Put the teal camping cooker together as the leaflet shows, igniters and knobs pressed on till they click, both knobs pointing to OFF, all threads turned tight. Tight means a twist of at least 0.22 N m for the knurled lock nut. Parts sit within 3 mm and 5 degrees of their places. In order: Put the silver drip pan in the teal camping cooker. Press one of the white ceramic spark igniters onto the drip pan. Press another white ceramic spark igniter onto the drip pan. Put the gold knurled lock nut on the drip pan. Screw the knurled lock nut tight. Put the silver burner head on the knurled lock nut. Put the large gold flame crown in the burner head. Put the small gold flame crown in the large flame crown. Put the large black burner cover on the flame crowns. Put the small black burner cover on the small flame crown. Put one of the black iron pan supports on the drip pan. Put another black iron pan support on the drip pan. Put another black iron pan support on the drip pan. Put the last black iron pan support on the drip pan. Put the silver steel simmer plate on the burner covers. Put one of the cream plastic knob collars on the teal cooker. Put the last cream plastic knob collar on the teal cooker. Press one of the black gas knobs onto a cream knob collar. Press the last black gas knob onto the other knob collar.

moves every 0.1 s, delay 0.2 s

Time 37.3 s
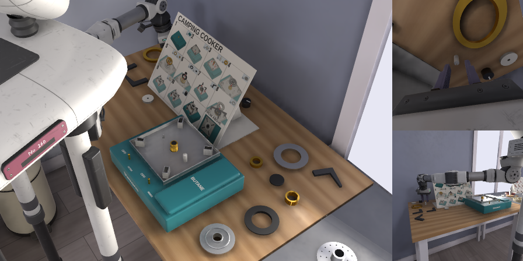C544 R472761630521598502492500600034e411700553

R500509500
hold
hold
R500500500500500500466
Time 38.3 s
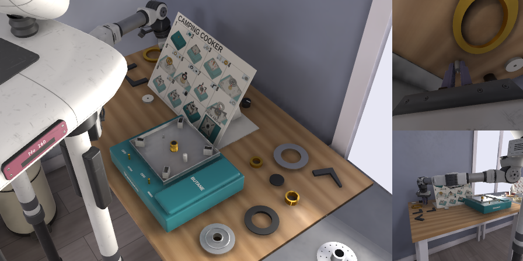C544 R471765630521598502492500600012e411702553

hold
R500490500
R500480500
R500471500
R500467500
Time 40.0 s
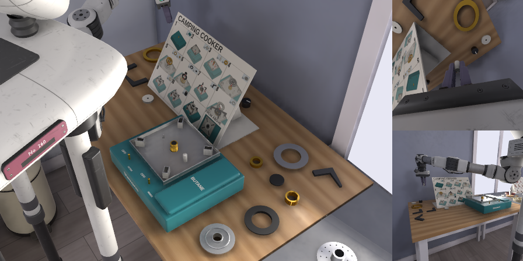C544 R471719630521598502491500600011e414679553

hold
B498500500
B490501500
B475503499
B460505498
B451506498
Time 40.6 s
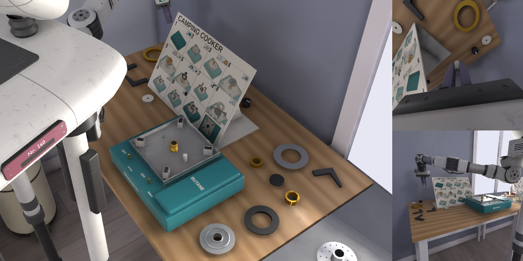C544 R470720628521598502491500600011e412679549

B452505499
B462504499
B479503499
hold
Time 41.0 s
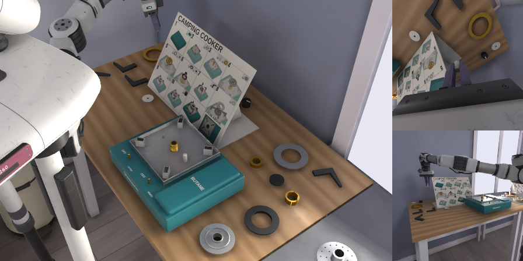C544 R458718613521598502492500600011e400679535

hold
hold
hold
hold
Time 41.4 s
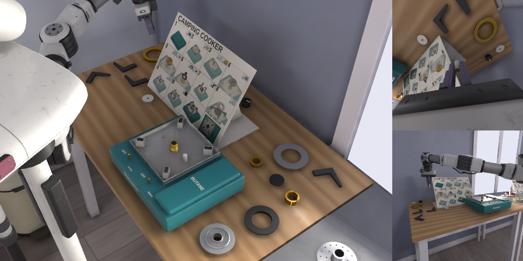C544 R457719611521598502492500600011e399679533

hold
R500500498
R502500488
R504500475
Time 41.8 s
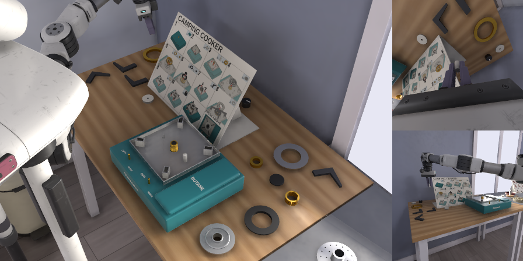C544 R457719611521598502492500600011e399679534

R505500462
R505500453
R506499447
R507499445
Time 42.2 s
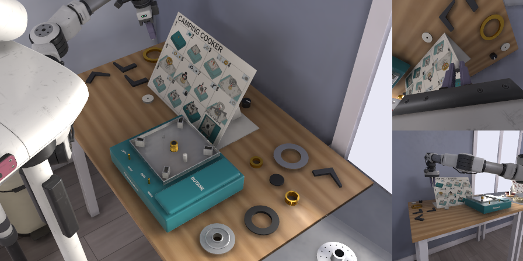C544 R458719601520598502492499600011e390679532

R507499444
R507500444
R507500445
R507499445
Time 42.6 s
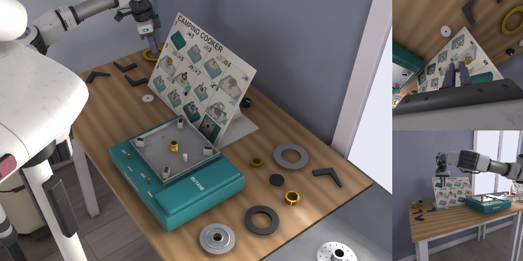C544 R462719576520598502492499600011e374678527

R508499444
R508499444
R507499444
R507499445
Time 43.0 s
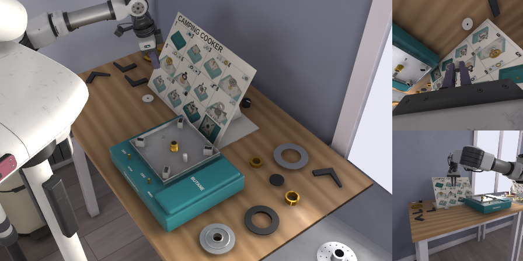C544 R465719553520598502492500600011e368675524

R507500445
R507502445
R507507446
R507514449
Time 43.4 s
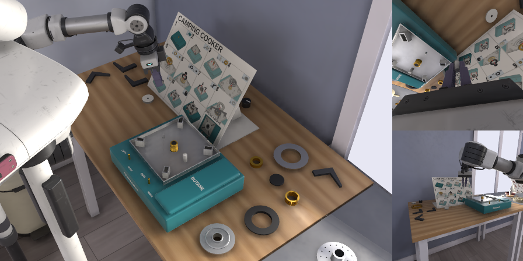C544 R468719533520598502492500600011e367673523

R506522459
R504528470
R503531481
R501531488
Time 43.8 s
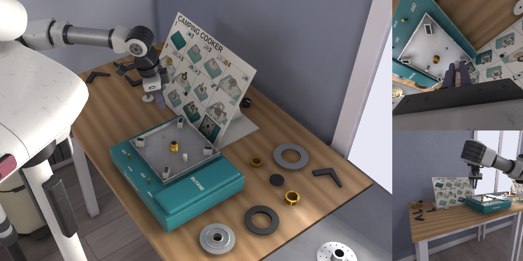C544 R471725513520598502492500600011e370671524

R501529493
R501524496
R500514498
R500505500
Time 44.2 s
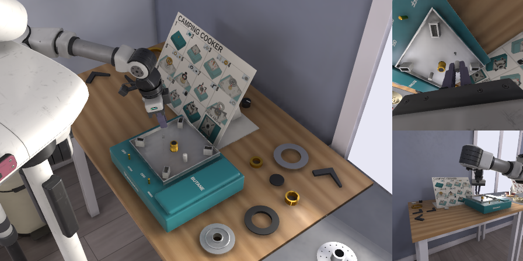C544 R472738507520598501491500600011e373675526

hold
hold
hold
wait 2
R500500501
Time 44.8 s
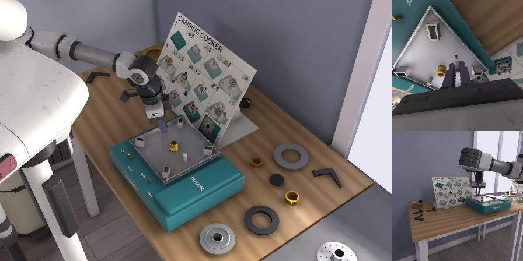C544 R472741507520598501492500600011e373677527

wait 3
R500502499
R499504498
R499507499
R500508500500500499500
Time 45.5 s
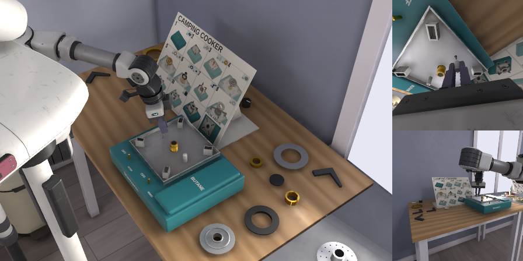C544 R472742507520598501492500600011e373677527

R500508500
R500507499
R500505500
hold
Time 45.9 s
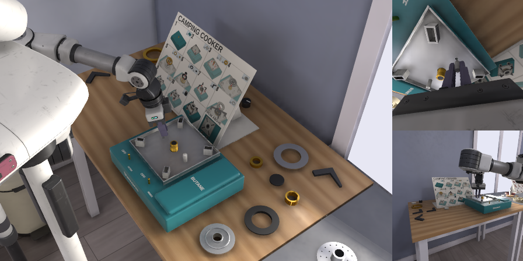C544 R472745506521598501492500600011e373679527

hold
hold
R500505500
R500509500
R500510499
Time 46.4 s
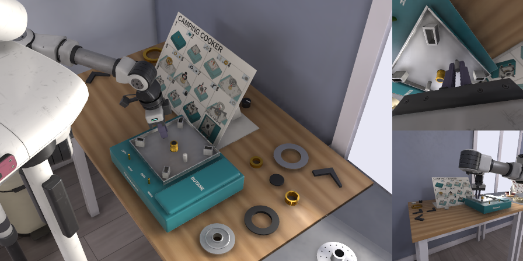C544 R472746506521598501492500600011e373680527

R500509500
R500509500
hold
R500507500
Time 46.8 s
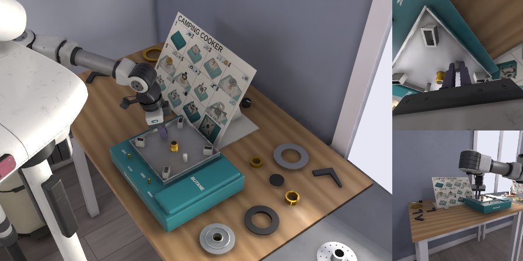C544 R472747506521598502492500600011e373680527

R500505500
R500504500
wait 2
R500502500
R500500500
R500499500
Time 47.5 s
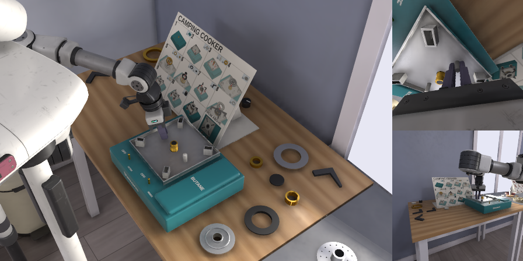C544 R472747506521598501492500600011e373680527

hold
hold
R500500500
R500501500500500500512
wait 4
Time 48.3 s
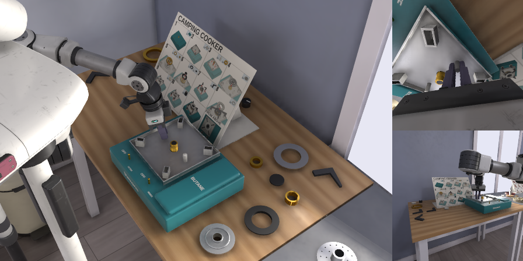C544 R472747506520598502492500600015e373680527

hold
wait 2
R500490500
R501480499
R506475499500500501500
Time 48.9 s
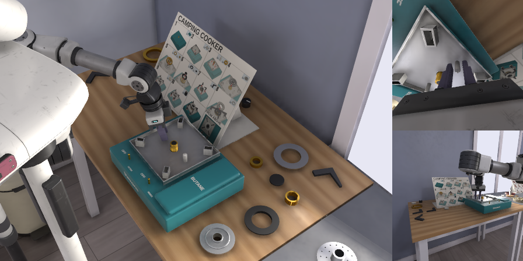C544 R472747506520598501492500600023e373679527

R514478498
R529486495500500503500
R543494492500500504539
R551499491500500504500
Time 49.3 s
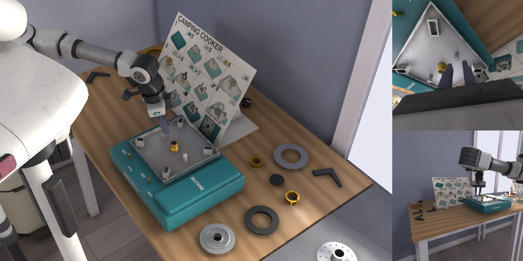C544 R476738506519598501492500600023e380674529

R552500491500500504500
R552501491500500504500
R552501491500500504500e564503498
R552501491500500504500
